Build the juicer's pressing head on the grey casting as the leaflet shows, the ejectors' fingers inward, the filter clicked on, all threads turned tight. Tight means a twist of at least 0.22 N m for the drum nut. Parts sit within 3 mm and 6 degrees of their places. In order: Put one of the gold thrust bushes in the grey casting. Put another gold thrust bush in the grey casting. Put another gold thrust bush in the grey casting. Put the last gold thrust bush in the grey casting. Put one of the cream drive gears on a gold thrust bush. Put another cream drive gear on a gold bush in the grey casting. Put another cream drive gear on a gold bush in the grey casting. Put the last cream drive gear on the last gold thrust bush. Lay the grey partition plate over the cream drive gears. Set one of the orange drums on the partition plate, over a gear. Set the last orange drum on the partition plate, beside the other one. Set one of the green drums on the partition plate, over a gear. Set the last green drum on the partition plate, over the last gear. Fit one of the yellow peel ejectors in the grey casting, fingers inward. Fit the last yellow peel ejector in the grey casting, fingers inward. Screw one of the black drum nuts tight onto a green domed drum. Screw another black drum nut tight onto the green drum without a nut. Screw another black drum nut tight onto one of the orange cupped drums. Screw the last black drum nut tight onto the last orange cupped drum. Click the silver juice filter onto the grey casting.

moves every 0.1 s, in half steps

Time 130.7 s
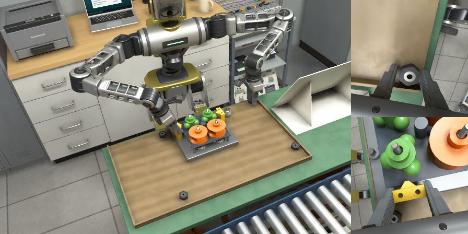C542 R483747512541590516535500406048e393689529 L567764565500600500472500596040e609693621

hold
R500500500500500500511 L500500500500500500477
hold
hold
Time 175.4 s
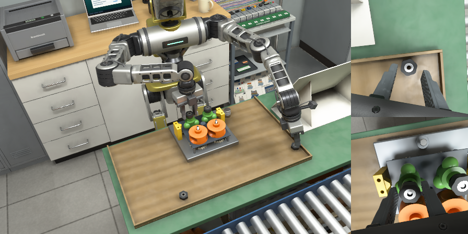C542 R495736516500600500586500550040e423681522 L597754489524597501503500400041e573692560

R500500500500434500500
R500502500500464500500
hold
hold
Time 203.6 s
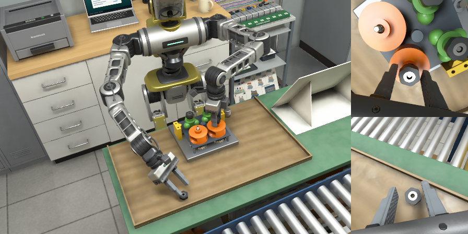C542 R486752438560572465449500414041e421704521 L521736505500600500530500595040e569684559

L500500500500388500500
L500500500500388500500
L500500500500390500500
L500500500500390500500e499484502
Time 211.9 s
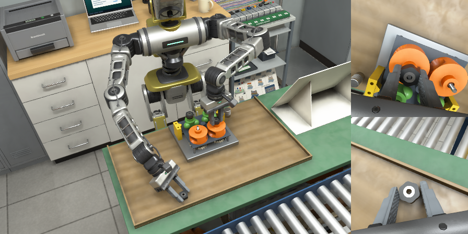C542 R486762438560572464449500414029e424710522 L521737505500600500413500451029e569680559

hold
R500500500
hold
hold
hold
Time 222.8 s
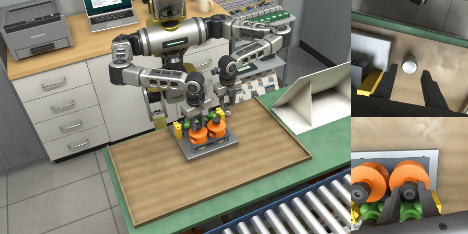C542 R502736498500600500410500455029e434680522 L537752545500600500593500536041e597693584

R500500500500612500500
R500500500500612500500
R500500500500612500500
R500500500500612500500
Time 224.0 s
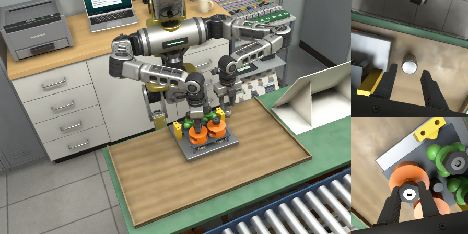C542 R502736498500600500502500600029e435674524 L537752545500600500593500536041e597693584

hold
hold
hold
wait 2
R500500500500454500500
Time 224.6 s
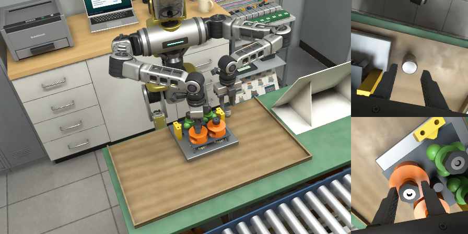C542 R502736498500600500502500600040e435674524 L537752545500600500593500536041e597693584

R500500500500408500500
R500500500500390500500
R500500500500388500500
R500500500500388500500
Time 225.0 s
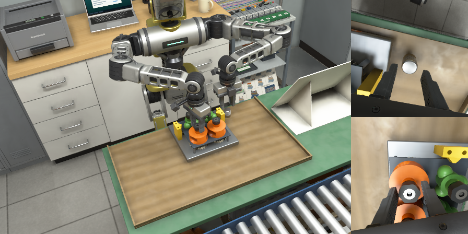C542 R502736498500600500433500574040e435677523 L537752545500600500593500536041e597693584

R500500498500388500500
R500500500500388500500
R500500500500390500500e500506498
R500500500500390500500
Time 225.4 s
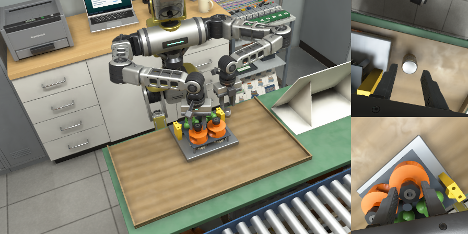C542 R502736497500600500400500500040e435679522 L537751545500600500593500536041e597692584

R500502500500388500500
R500502500500388500500
R500500500500388500500
R500500502500388500500
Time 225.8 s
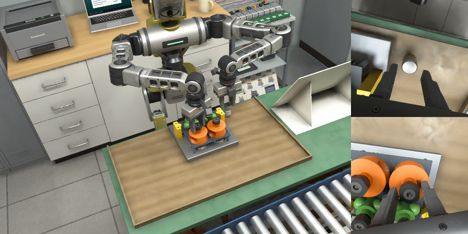C542 R502736497500600500433500426040e434681522 L537752545500600500593500536041e597692584

R500500500502388500500
R500500500502390500500
R500500500500390498500
R500500500500388498500
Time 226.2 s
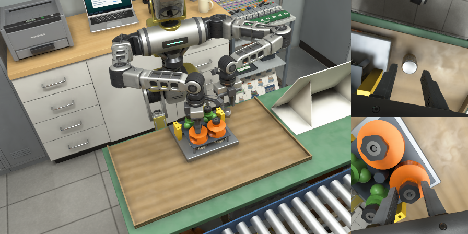C542 R502736498500600500510500400040e434683522 L537752545500600500593500536041e597692584

R500500500500388500500
R500500500500388500500
R500500500500388500500e500500500
R500500500500390500500
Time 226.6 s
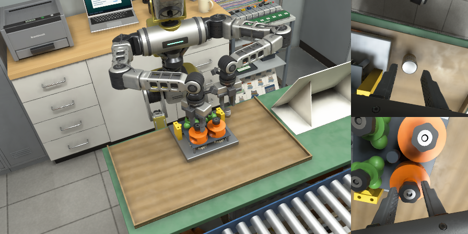C542 R502736498500600501581500441040e434684521 L537751545500600500593500536041e597692584

R500500500500390500500
R500500500500388500500
R500500500500392500500
R500500500500410500500
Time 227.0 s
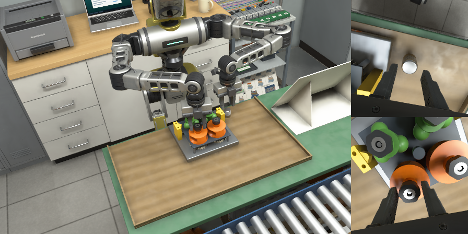C542 R502736498500600500598500519040e434685521 L537752545500600500593500536041e597692584

R500500500500434500500
R500500500500464500500
hold
hold
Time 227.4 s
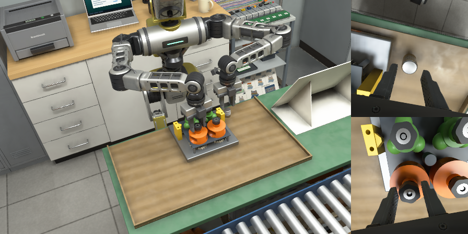C542 R502736498500600500588500548040e434686521 L537752545500600500593500536041e597692584

R500500500500502500478
hold
R500500500500500500500
hold
hold
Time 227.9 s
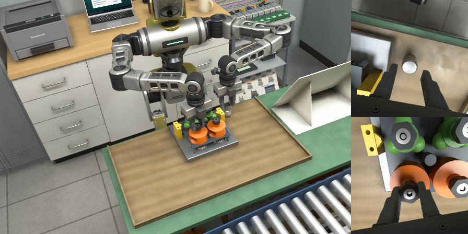C542 R502736498500600500588500548029e434686521 L537752545500600500593500536041e597692584

hold
R500500500500546500500
R500500500500592500500
R500500500500610500500
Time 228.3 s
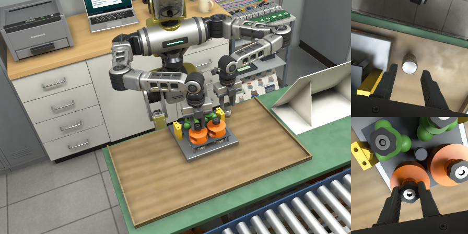C542 R502736498500600500600500506029e434686521 L537752545500600500593500536041e597692584

R500500500500606500500
R500500500500582500500
R500500500500554500500e500488502
R500500500500540500500
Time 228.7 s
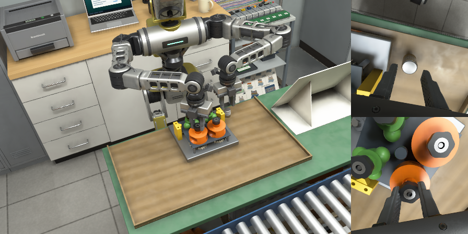C542 R502736498500600500588500453029e434684521 L537752545500600500593500536041e597692584

R500500500500536500500
R500500500500536500500
R500500500500542500500
R500500500500568500500
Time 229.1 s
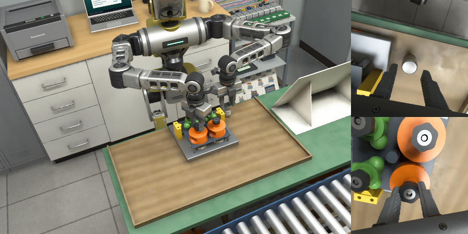C542 R502736498500600500569500428029e434683522 L537751545500600500593500536041e597692584

R500500500500590500500
R500500500500576500500
R500500500500552500500
R500500500500540500500
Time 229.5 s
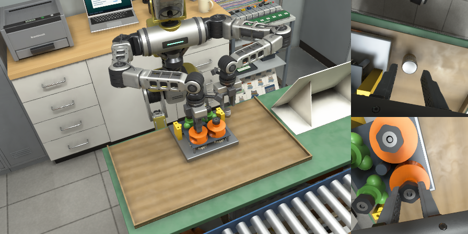C542 R502736498500600500525500403029e434683522 L537752545500600500593500536041e597692584

R500500500500538500500
R500500500500536500500
R500500500500542502500
R500500500500568502500
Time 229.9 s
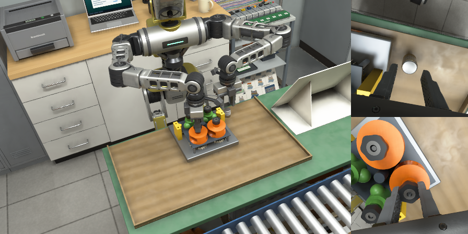C542 R502736498500600500493500400029e434682522 L537751545500600500593500536041e597693584

R500500500500594500500
R500500500500608500500
R500500500500612502500
R500500500500612502500
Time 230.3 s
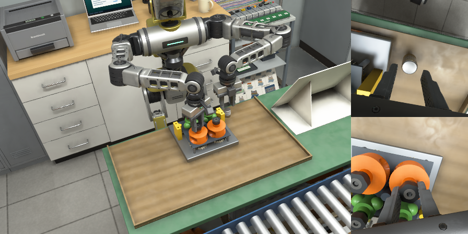C542 R502736498500600500423500436029e434681522 L536751545500600500593500536041e597693584

R500500500500612500500
R500500500500612500500
R500500500500612502500e503482505
R500500500500610500500
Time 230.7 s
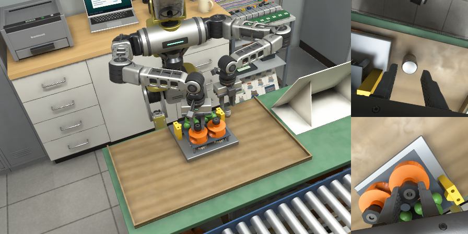C542 R502736498500600500401500514029e434679523 L536752545500600500593500536041e597693584

R500500500500610500500
R500500500500612500500
R500500500500612500500
R500500500500612500500
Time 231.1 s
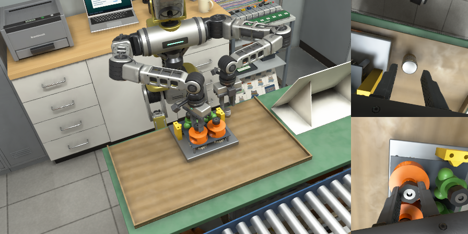C542 R502736498500600500444500583029e435676523 L537752545500600500593500536041e597693584

R500500500500608500500
R500500500500590500500
R500500500500566500500
R500500500500536500500
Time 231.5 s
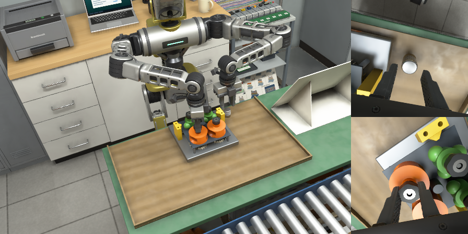C542 R502736498500600500500500600029e435674524 L537752545500600500593500536041e597693584

R500500500500512500511
hold
hold
hold
R500500500502454500500
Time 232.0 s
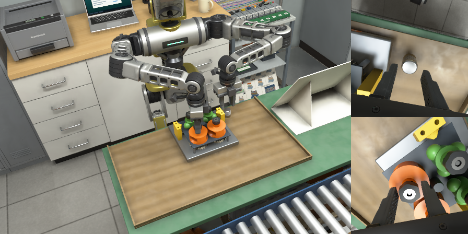C542 R502736498500600500502500600040e435674524 L537752545500600500593500536041e597693584

R500500500502408500500
R500500500500390500500
R500500500500388500500
R500500500500388500500
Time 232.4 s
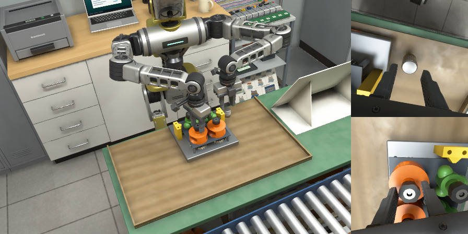C542 R502736498500600501433499574040e435677523 L537752545500600500593500536041e597693584

R500502500500390500500
R500502500500388498500
R500500500500388498500
R500500500500388500500
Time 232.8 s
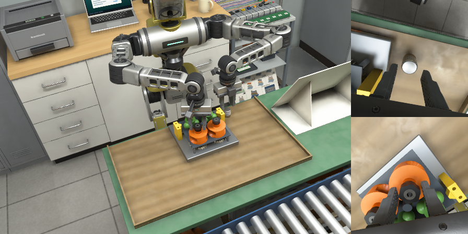C542 R502736498500600500400500500040e434680522 L537752545500600500593500536041e597693584

R500500500500388500500
R500500500500390500500
R500500500500390500500e500502500
R500500500500388500500
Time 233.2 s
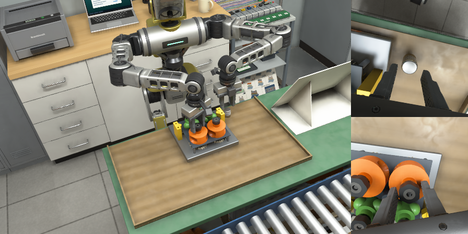C542 R502736498500600500432500426040e434681522 L537752545500600500593500536041e597693584

R500500500500388500500
R500500500500388500500
R500500500502388500500
R500500500502390500500
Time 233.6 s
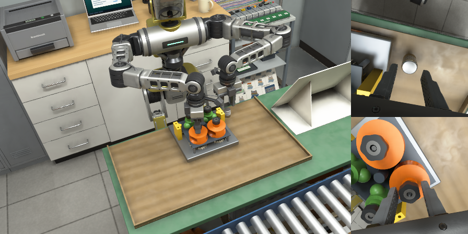C542 R502736498499600501510501400040e434683522 L537752545500600500593500536041e597693584

R500500500500390498500
R500500500500388498500
R500500500500388500500
R500500500500388500500
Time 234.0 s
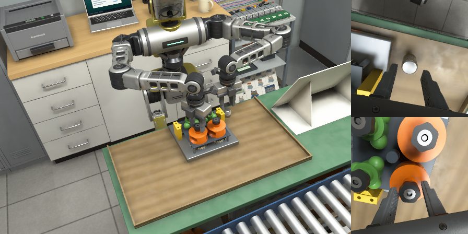C542 R502736498500600500580500440040e434685521 L537751545500600500593500536041e597693584

R500500500500388500500
R500500500500390500500
R500500500500394500500
R500500500500410500500
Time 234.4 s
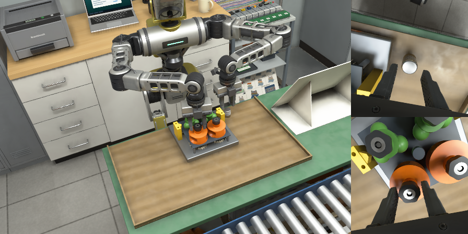C542 R502736498500600500598500518040e434686521 L537752545500600500593500536041e597693584

R500500500500434500500
R500500500500464500500
hold
hold
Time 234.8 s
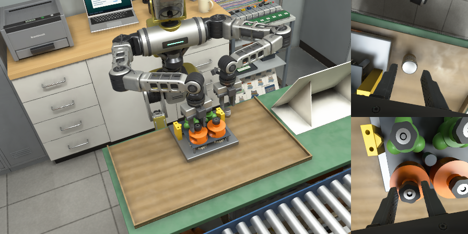C542 R502736498500600500588500548040e434687521 L537752545500600500593500536041e597693584

R500500500500500500478
hold
hold
hold
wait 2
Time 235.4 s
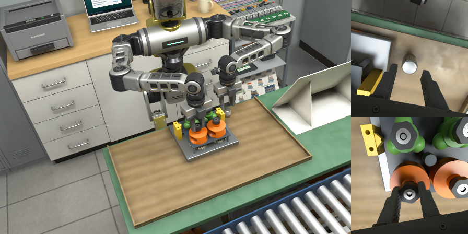C542 R502736498500600500588500548029e434687521 L537752545500600500593500536041e597693584

R500500500500548500500e500488502
R500500500500594500500
R500500500500610500500
R500500500500610500500
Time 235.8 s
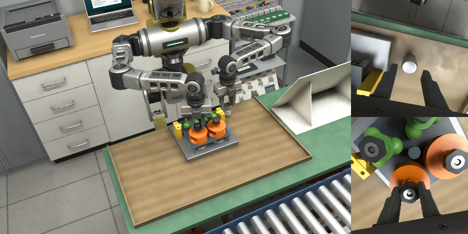C542 R502736498500600500599500485029e434685521 L537751545500600500593500536041e597693584

R500500500500612500500
R500500500500612502500
R500500500500612502500
R500500500500612500500
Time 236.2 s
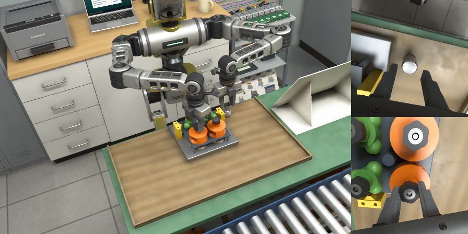C542 R502736498500600500555500416029e434684522 L537751545500600500593500536041e597693584

R500500500500610500500 L500500500
R500500500500610502500
R500500500500612502500
R500500500500612500500
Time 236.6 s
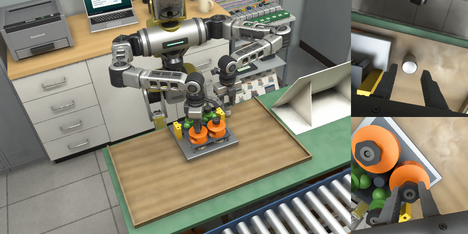C542 R502736498500600500475500403029e434683522 L536751545500600500593500536041e597693584

R500500500500612500500
R500500500500612502500
R500500500500612500500
R500500500500612500500
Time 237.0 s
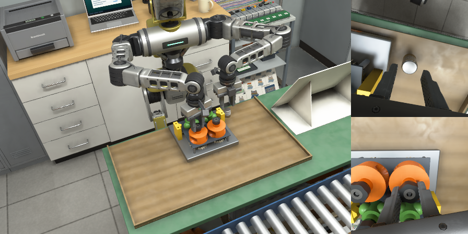C542 R502736498500600500411500454029e434681522 L537751545500600500593500536041e597693584

R500500500500612502500e503484503
R500500500500612500500
R500500500500610500500
R500500500500610502500
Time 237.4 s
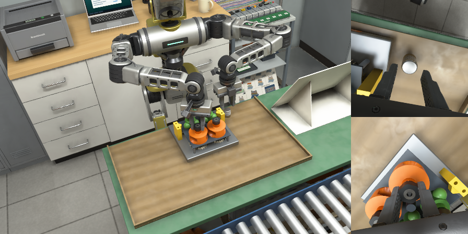C542 R502737498500600500406500534029e434679523 L537752545500600500593500536041e597692584

R500500500500612500500
R500500500500608500500
R500500500500580500500
R500500500500552500500
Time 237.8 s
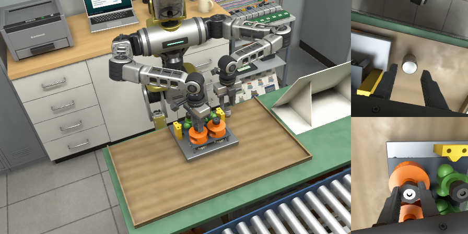C542 R502737498500600500448500586029e435677523 L536751545500600500593500536041e597693584

R500500500500540500500
R500500500500538500500
R500500500500536500500
R500500500500538500500
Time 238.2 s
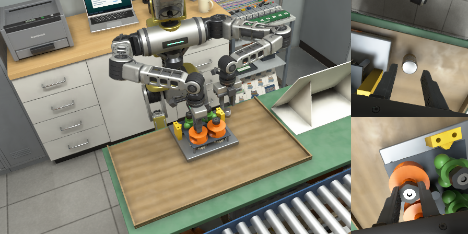C542 R502737498500600500475500597029e435676523 L536751545500600500593500536041e597693584

R500500500500546500500
R500500500500550500500
R500500500502534500500
R500500500502512500511
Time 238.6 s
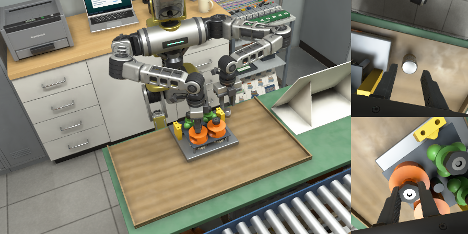C542 R502737498500600500503500600031e435675524 L537751545500600500593500536041e597692584

hold
hold
R500500500500500500500
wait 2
R500500500500454500500 L500512500
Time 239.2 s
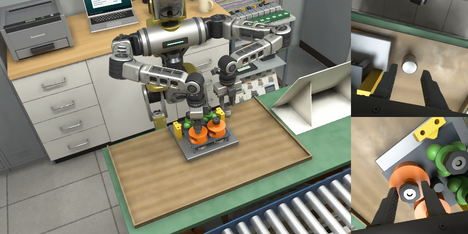C542 R502737497500600500503500600040e435675523 L537751545500600500593500536041e597692584

R500500500500406500500 L500522500
R500502500500390500500 L500524500
R500502500500390500500 L500522500
R500500500500388500500 L500520502
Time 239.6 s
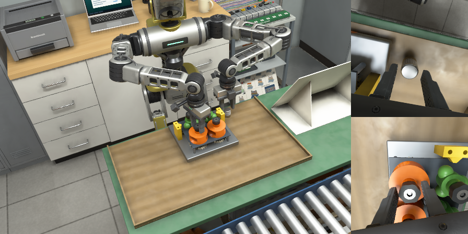C542 R502737498500600500434500575040e435678523 L536756545500600500593500536041e597695583

R500500500500388500500 L500518500
R500500500500388500500e500502500 L500514500
R500500500500388500500 L500512500
R500498500500388500500 L500510500
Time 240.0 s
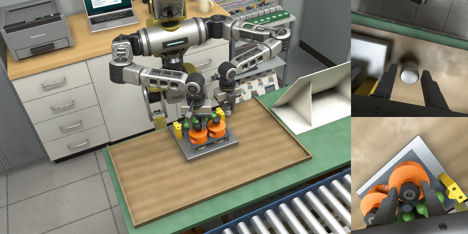C542 R502737498500600500400500501040e435679522 L536760545500600500593500536041e597696583

R500500500500390500500 L500508500
R500502500500390500500
R500500500500388500500 L500502500
R500500500502388500500 L500502500
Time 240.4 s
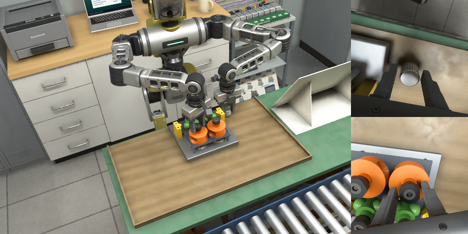C542 R502737498499600500432500426040e435681522 L536761545500600500593500536041e597697583

R500500500502388500500
R500500500500388498500
R500500500500390498500
R500500500500390500500
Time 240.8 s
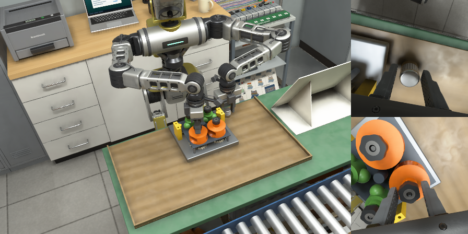C542 R502737498500600500509500400040e434683522 L536761545500600500593500536041e597697583

R500500500500388500500
R500500502500388500500
R500500500500396500500
R500500500500434500500
